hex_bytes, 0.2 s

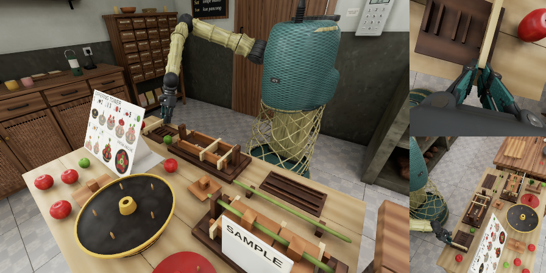R -259 508 995, -24 93 -27, -77 -1 64, 11. Base. Camera 540, -3 54 84, 100 5 0

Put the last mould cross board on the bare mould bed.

8567FD716800800800FF3800800800
